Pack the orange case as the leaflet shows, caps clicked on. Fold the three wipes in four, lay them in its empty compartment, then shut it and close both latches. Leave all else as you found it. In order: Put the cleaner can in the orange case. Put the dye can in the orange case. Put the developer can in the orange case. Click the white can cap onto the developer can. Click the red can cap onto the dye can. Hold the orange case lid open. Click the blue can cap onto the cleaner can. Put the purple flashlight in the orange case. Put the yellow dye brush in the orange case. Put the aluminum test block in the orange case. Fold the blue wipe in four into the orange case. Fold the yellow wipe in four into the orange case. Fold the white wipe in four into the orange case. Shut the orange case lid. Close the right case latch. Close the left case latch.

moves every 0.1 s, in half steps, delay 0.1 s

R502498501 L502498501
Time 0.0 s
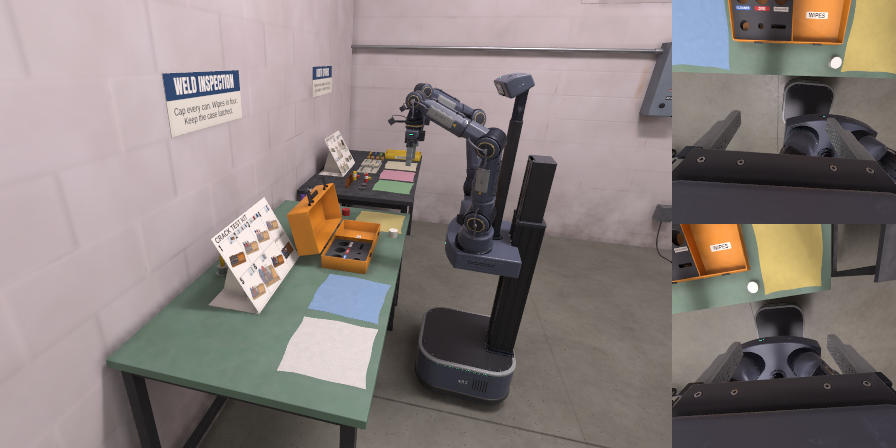C524 R594593696500600500530500595110e663566715 L571595617500600500531500595110e634569583

R502494501 L502494501
R504484501e500484500 L502482501e500484500
R504468499e502466501 L504466499e503466499
R504454499e500458500 L504454499e500456500
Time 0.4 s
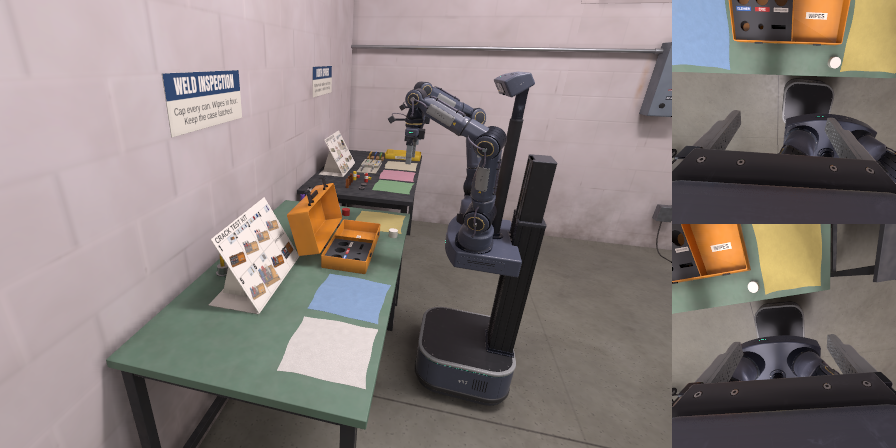C524 R594590696500600500530500595110e663565715 L571592617500600500531500595110e634568584

R502448501e494460498 L504450501e497458503
R502450501e495460496 L502450501e495458502
R502460501e500460500 L502458501e498460499
R503460499e502460501 L503460499e500460500
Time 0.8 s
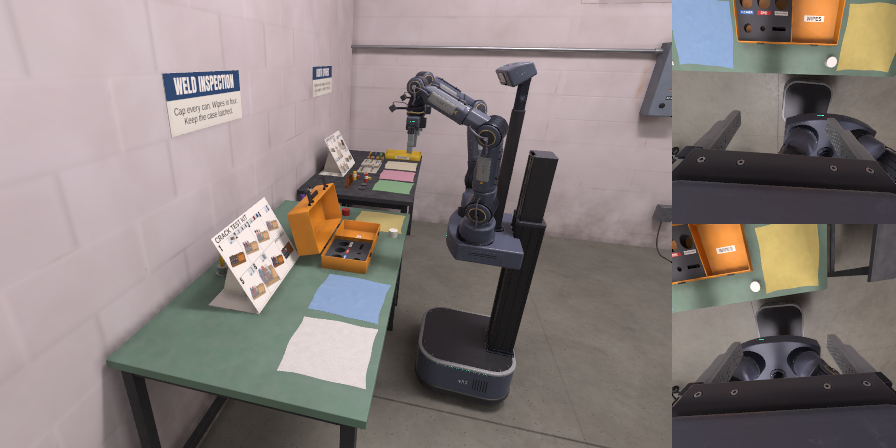C524 R594579696500600500530500595110e662556715 L571582617500600500531500595110e634558584

R502460501e500460500 L504460501e500460500
R502458501e500460500 L504458501e500460500
R504460501e502458501 L502460501e500458500
R504470501e505458504 L502468501e505458498
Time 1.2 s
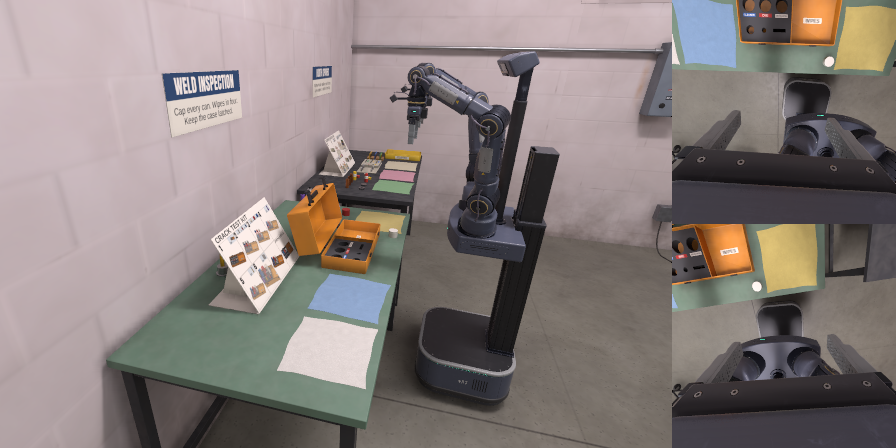C524 R594570696500600500530500595110e662547715 L571573617500600500531500595110e634549584

R504484501e505472504 L504484501e505472498
hold
R503498499
hold
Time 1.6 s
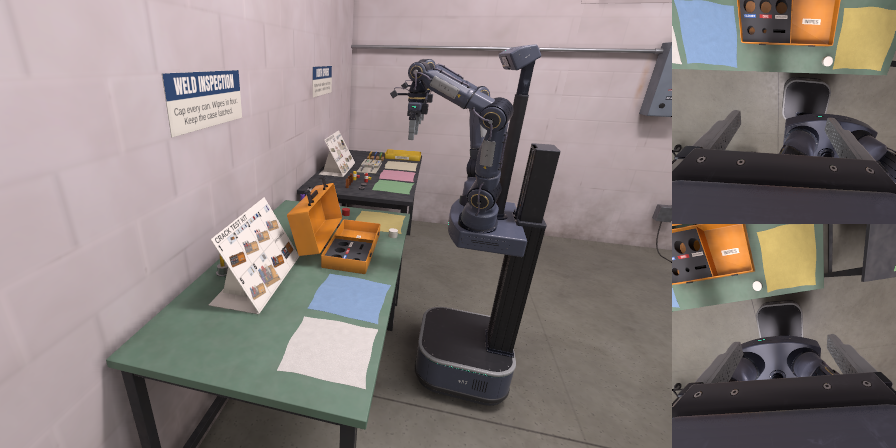C524 R594568696500600500530500595110e663541715 L571570617500600500531500595110e635543583

hold
hold
B505503501
L503498499 B515510504
B527518506
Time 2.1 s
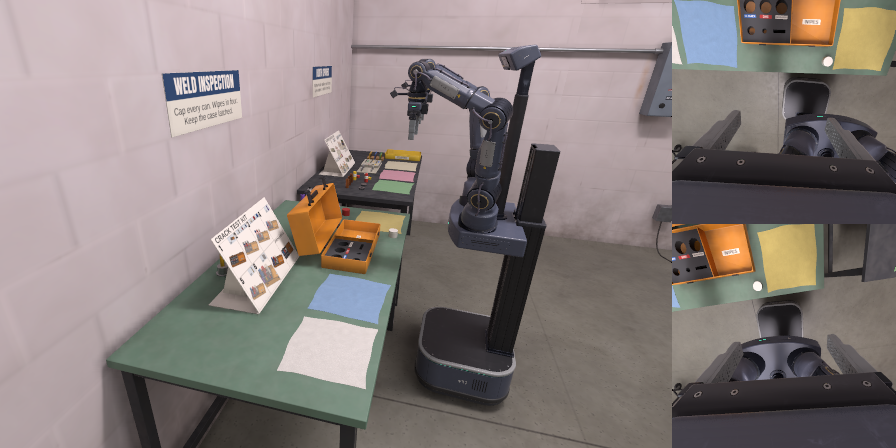C524 R594568696500600500530500595110e662541715 L571570617500600500531500595110e634544583

R491502497 B537524508
B545529511
B549532512
B548531511
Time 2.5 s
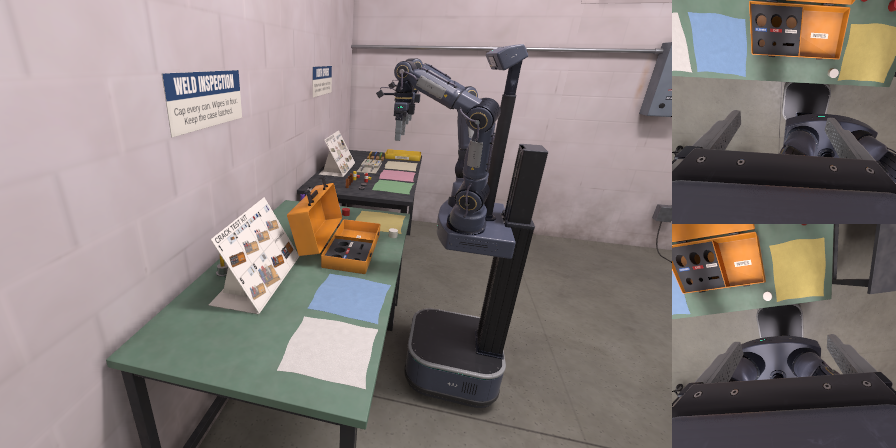C524 R575568689500600500528500596110e643541710 L554570609500600500528500596110e618544577

B545530511
B540526510
B532521507
B520512504
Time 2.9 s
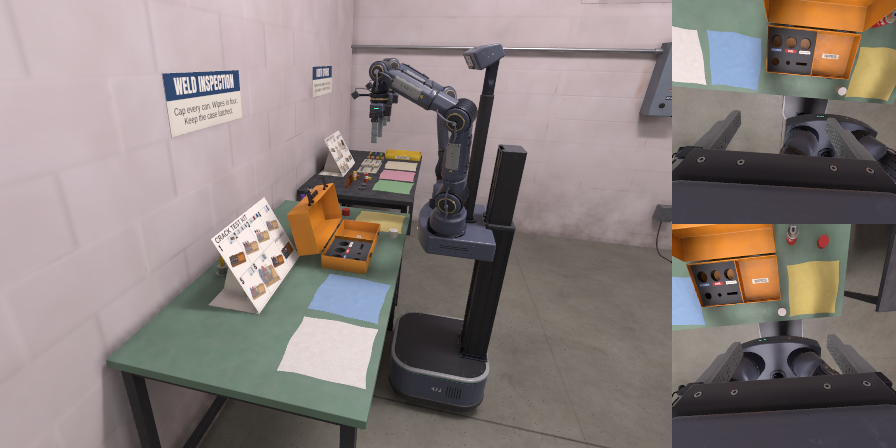C524 R550568679500600500525500597110e618541702 L532570598500600500525500597110e598544569

B508505502
hold
hold
hold
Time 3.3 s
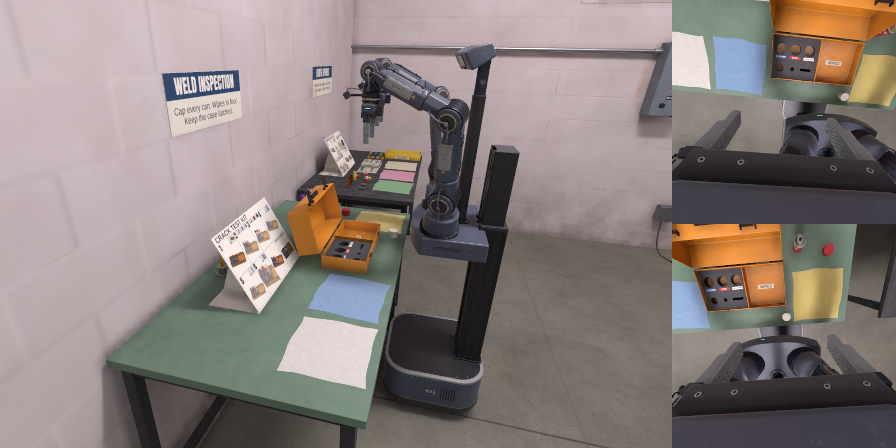C524 R545567676500600500524500597110e612541700 L527570596500600500524500597110e593544566

hold
hold
hold
hold
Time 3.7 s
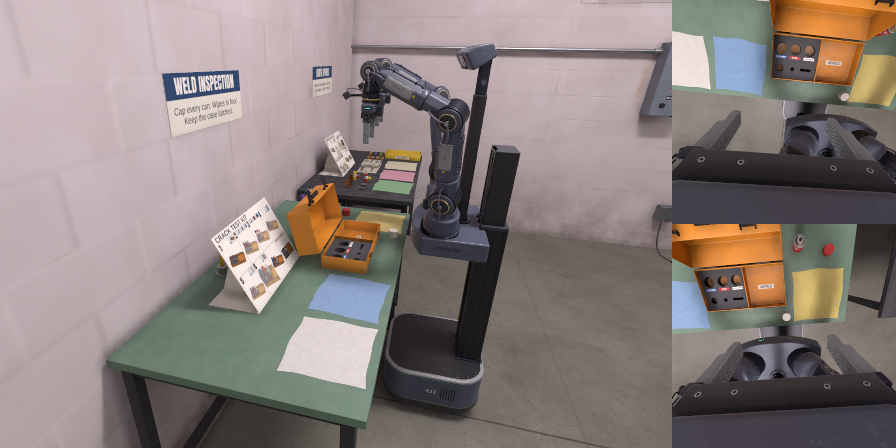C524 R544568676500600500524500597110e612541700 L527570596500600500524500597110e592544567

R482520521499490504500
R460544541497482508500 L502500501
R452552551497480509500
R452550551497478509500
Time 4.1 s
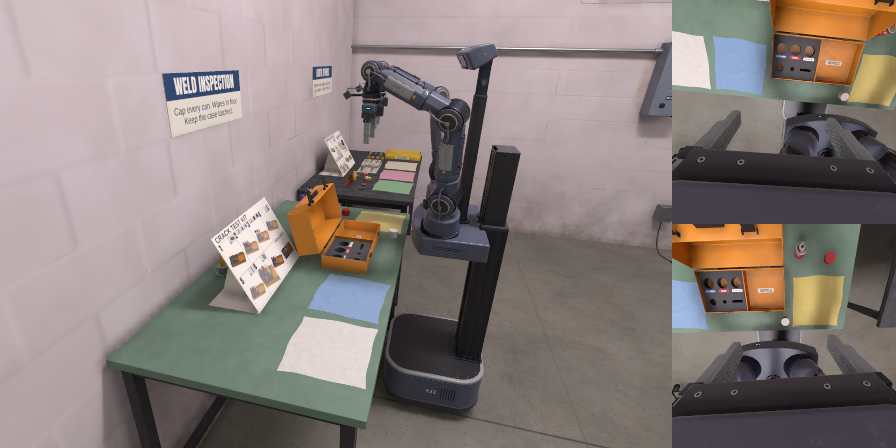C524 R540572680498600499517501598110e611541702 L527570595500600500524500597110e592544567

R453548549499478510500
R454550547499478510500
R456548546497478509500 L502498501
R454548547497480509500
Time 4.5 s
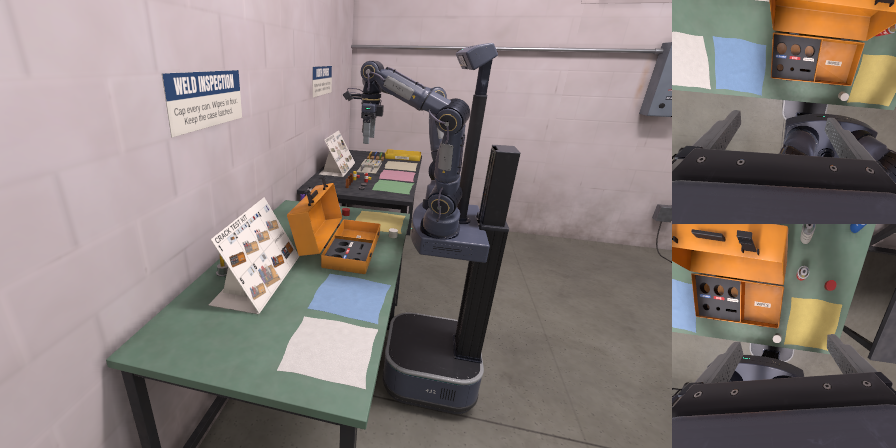C524 R529584691491600496501504600110e609542705 L527570596500600500524500597110e592544567

R453550549499480510500
R454548547499478510500
R454550547497478509500
R454550547497478509500
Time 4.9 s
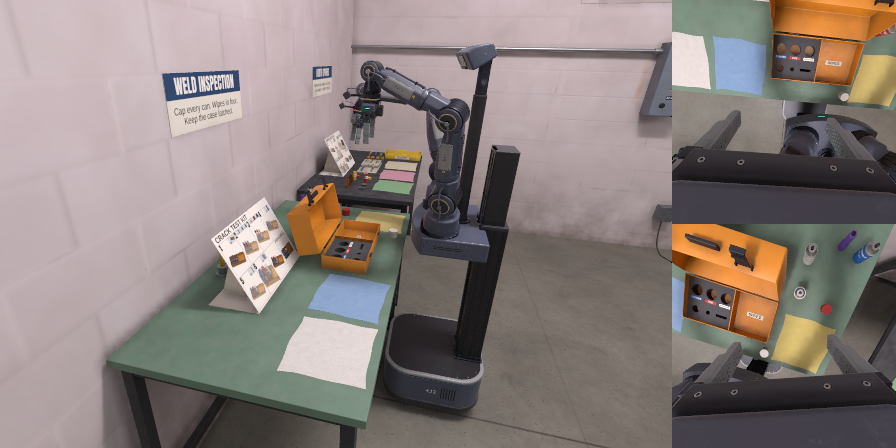C524 R518595701486599492484506599110e604544708 L527570596500600500524500597110e592544567

R454550547499478510500
R454546545498480512500
R454548547496480511500
R454548547497480509500
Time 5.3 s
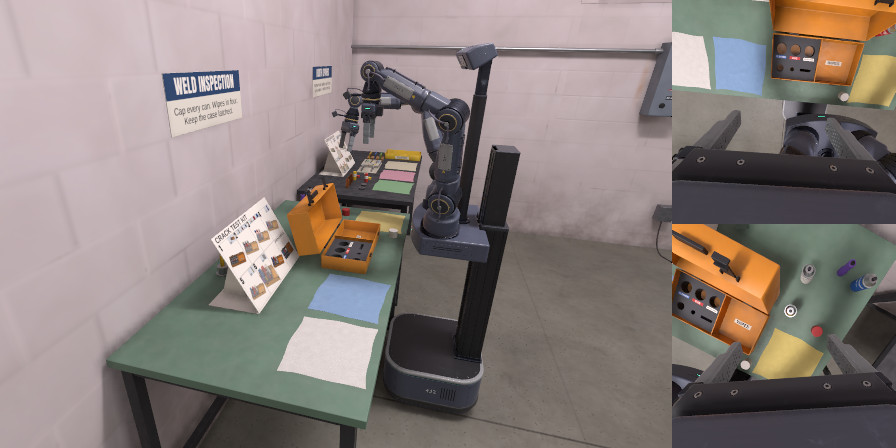C524 R507606712481597487468506594110e597548712 L527570596500600500524500597110e592544567

R454550547499478510500
R456548546499478510500
R455548548497478509500
R454550547497480509500
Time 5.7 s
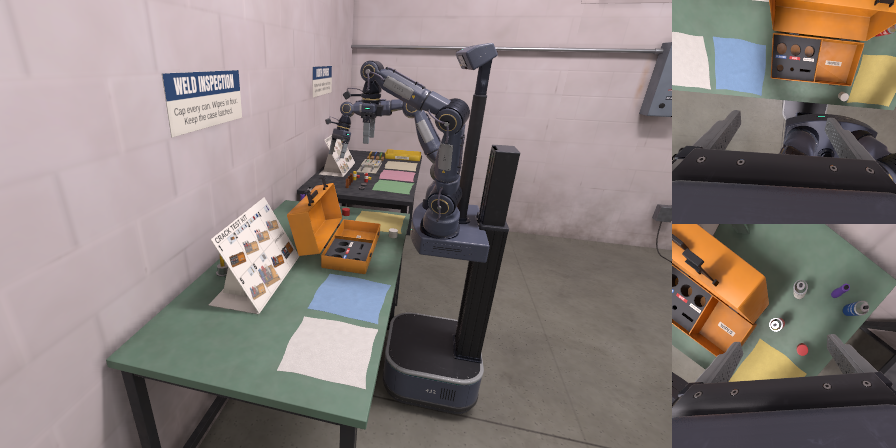C524 R496617722477595481452506588110e587555717 L527570596500600500524500597110e592544567

R454550547499480510500
R454548545499478510500
R454548545499478510500
R454548545497480509500
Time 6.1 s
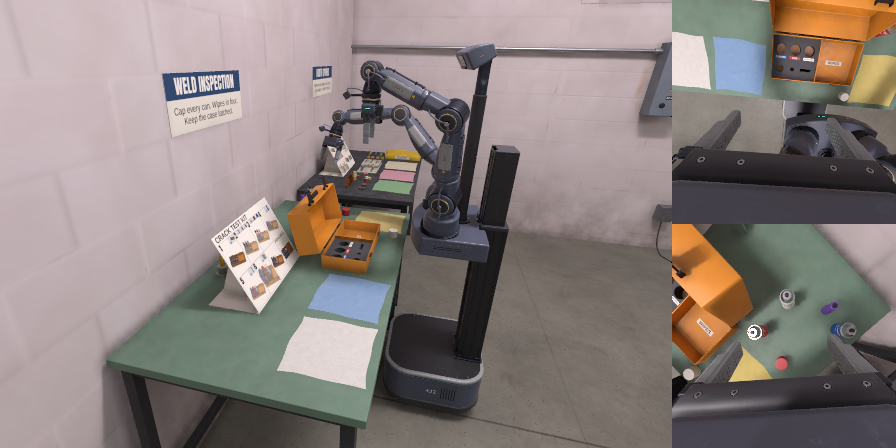C524 R486628732474593475438504578110e576566724 L527570596500600500524500597110e592544567

R454548545497480509500
R457546542499480510500
R476528525500488506500
hold
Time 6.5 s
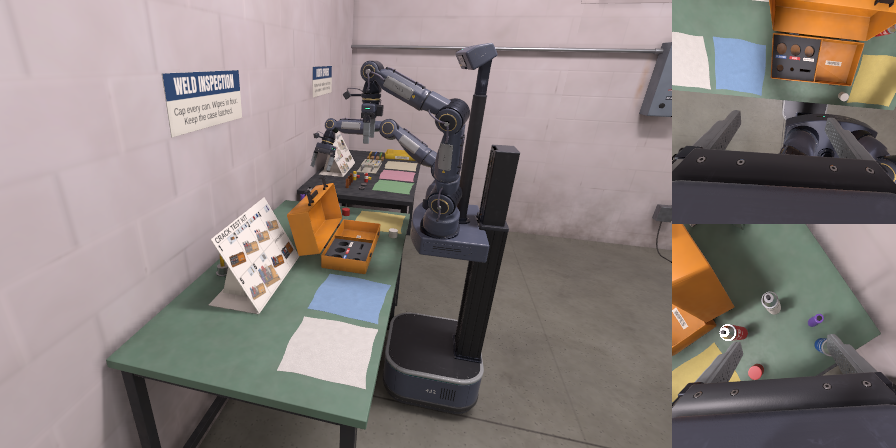C524 R475639742473591469426501567110e564585730 L527570596500600500524500597110e593544567

hold
hold
hold
hold
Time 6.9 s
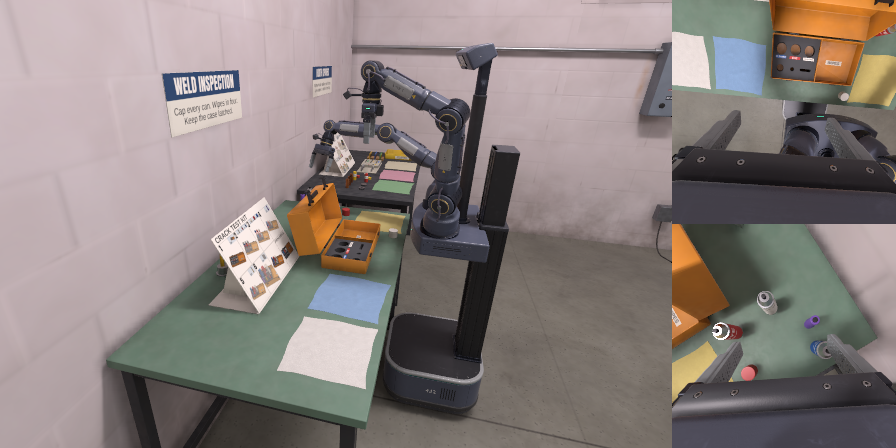C524 R474640743472591469425500566110e563587731 L527570596500600500524500597110e593544567

hold
hold
hold
R500512511500512500495 L502514465500496500500
R496528522500526500490 L499530432500490500500
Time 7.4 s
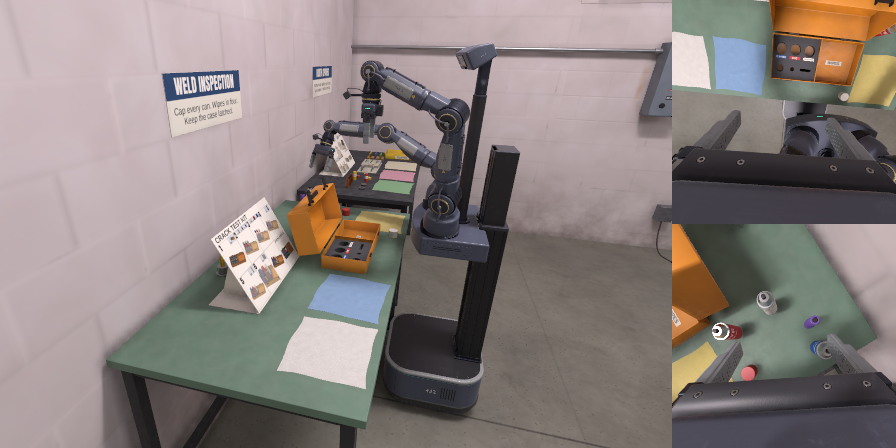C524 R474640743472591469425500566110e563587730 L527570596500600500524500597110e593544567

R494534528499530502500 L500536417500488500500
R492532529499530502485 L499534419500490500500
R491534531500532500500 L499534419500490500500
R492534529500530500495 L499534419500488500500
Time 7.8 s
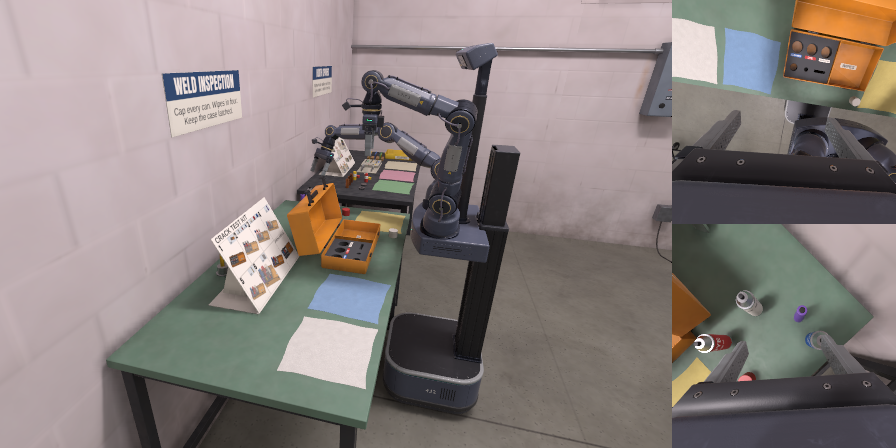C524 R472648749465590475443500582095e564587732 L526579578501600500516500599110e599544563

R494532528500530500500 L498534421499488502500
R494534528500530500495 L499534419499490502500
R494532528502530501500 L498534421500490500500
R494534530502530501495 L498534421498490499500
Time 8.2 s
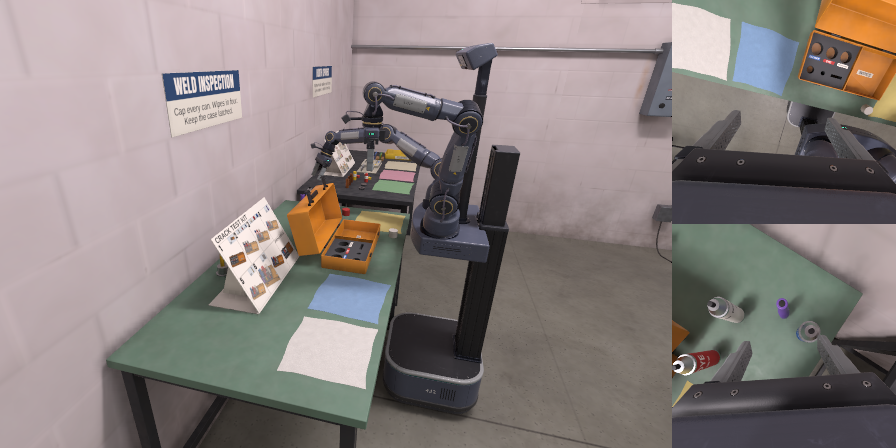C524 R470656756461591484463500593085e564589733 L526586560500600501508499600110e602544563

R494532530500530500500 L498534421497490501500
R494534530500530500495 L499534419499488502500
R494534530500530500500 L498534421500488500500
R495530526500528500500 L498534423500490500500
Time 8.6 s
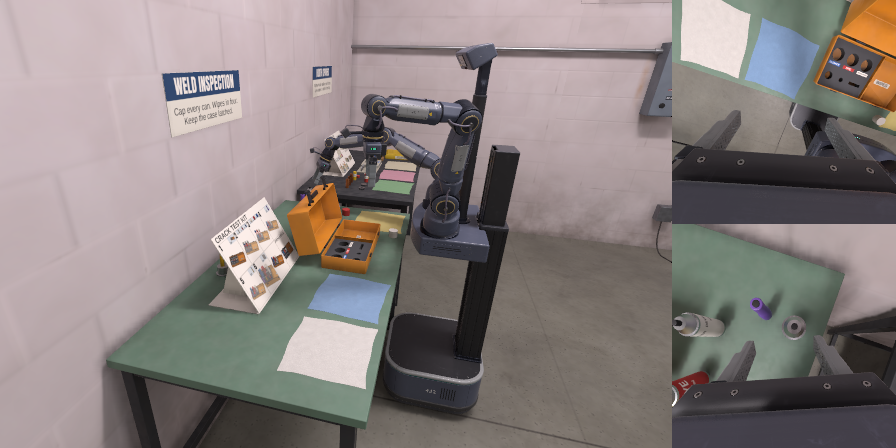C524 R468664762458591494485500599075e562592732 L525594543500600501499499600110e601544564

R498518516500516500500 L498534423500490500500
L499534419497488501500
L499534419497488501500
L500530428500490500500
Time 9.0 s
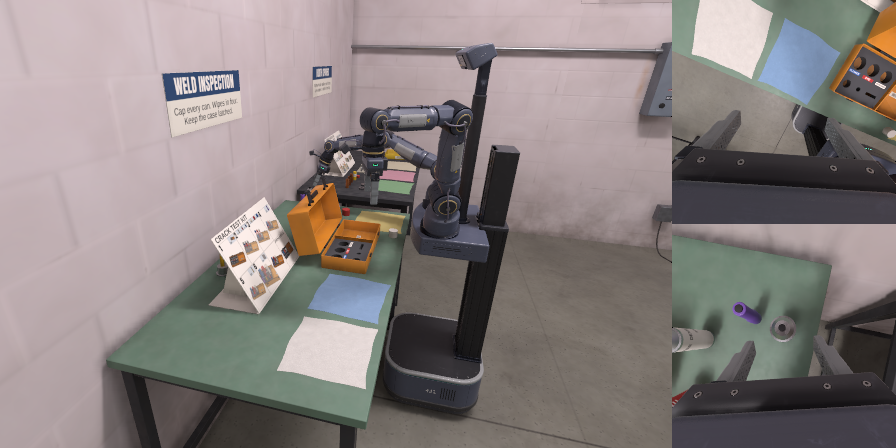C524 R467667765458591498496500600075e560595732 L524602525500600500491500600110e593544564

L502520454500494500500
hold
hold
hold
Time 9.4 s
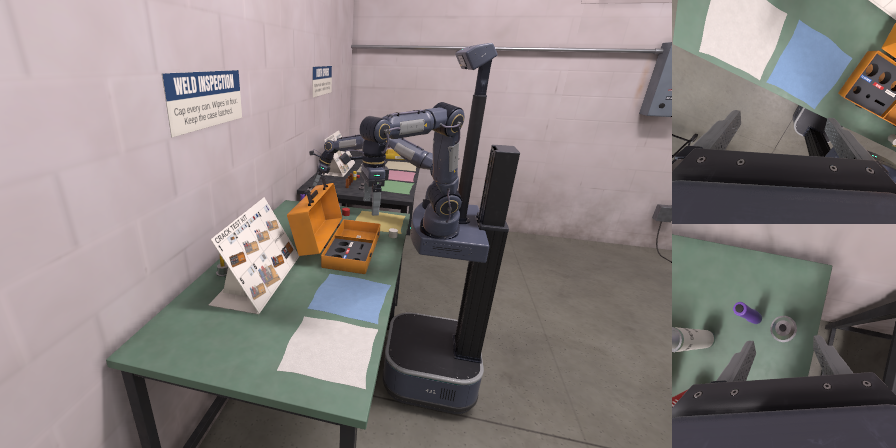C524 R467667765458591498495500600075e560595732 L524606517500600500487500599110e587546564

hold
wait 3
L504498501
hold
L502498501
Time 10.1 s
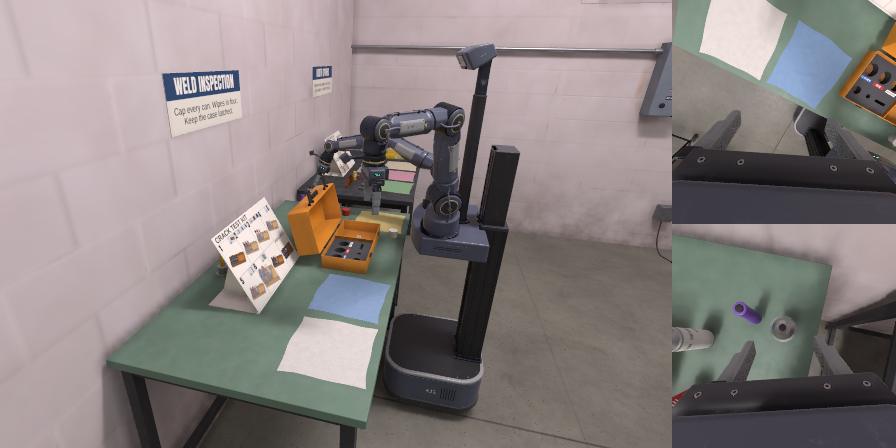C524 R467667765458591498495500600075e560595732 L524606517500600500487500599110e587545564

hold
R498506499
R492520499
R490532499500502500497
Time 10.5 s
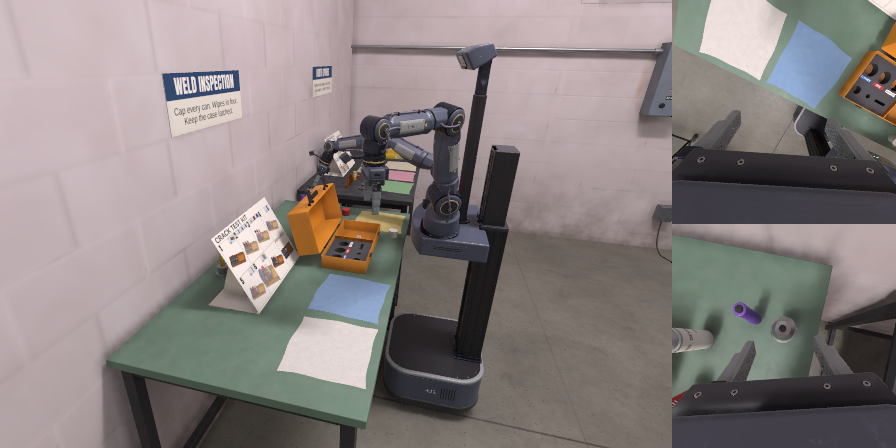C524 R467668765458591498495500600075e560596732 L524606517500600500487500599110e587545564

R487532500
R487532500
R488532498
R486530497
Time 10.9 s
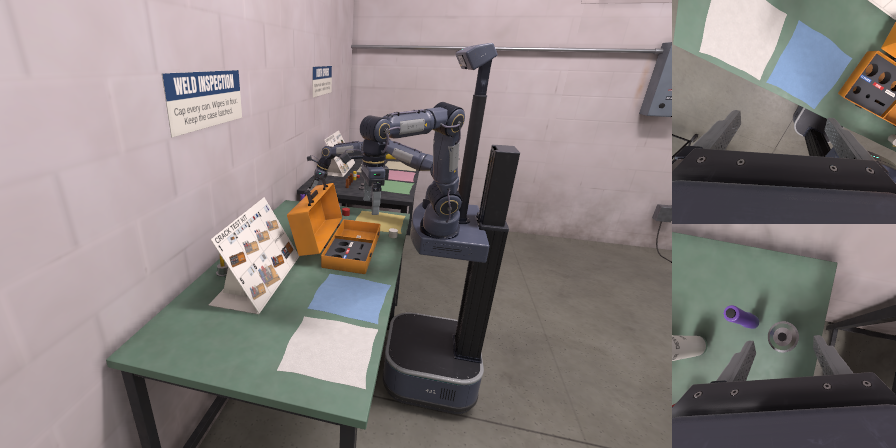C524 R464676765458591498496500600072e557604732 L524606517500600500487500599110e587545564

R486532497
R487534500500500500496
R487532500
R492524499
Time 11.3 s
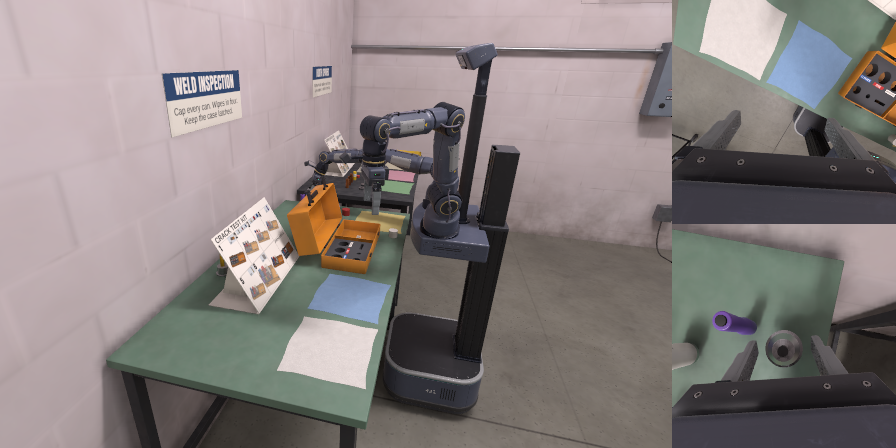C524 R460683765458591498496500600068e554616731 L524606517500600500487500599110e587545564

R499510497501500503500
R503500499
Re499508497
Re499522497
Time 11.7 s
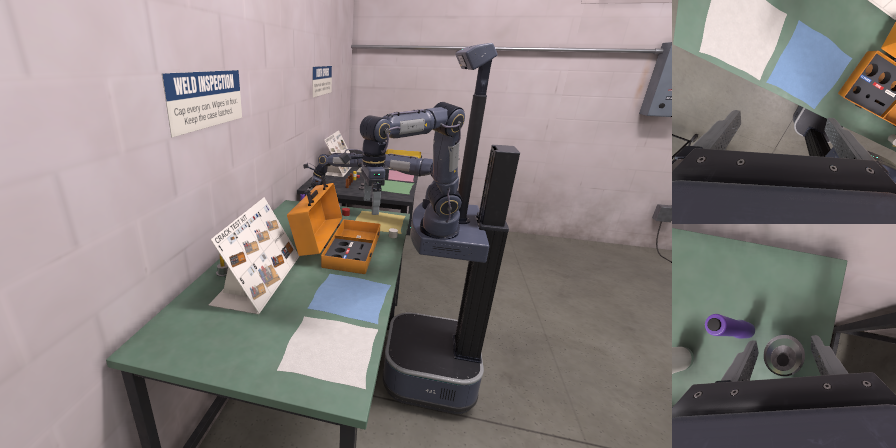C524 R459686764458591498496500600068e553623730 L524606517500600500487500599110e587545564

Re499528496
Re499528496
Re499528496
R504498499500500500495
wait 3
R503498499500500500495
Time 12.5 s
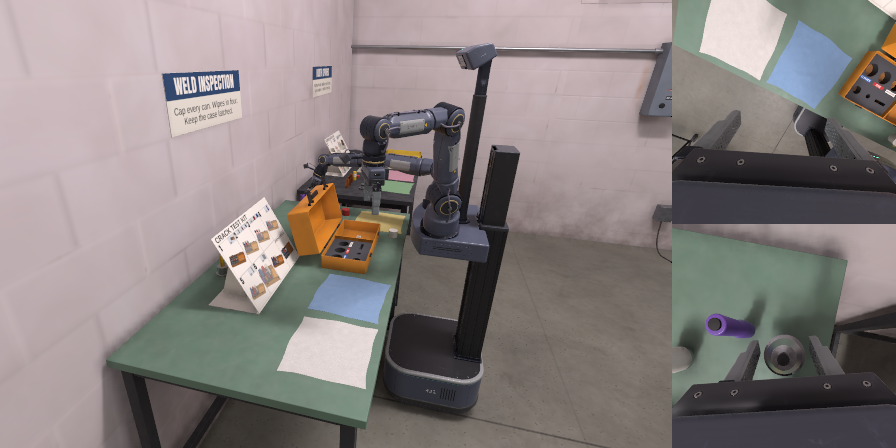C524 R459686764458591498496500600063e553623730 L524606517500600500487500599110e587545564

hold
R504500499500500500495
hold
R504498499500500500495
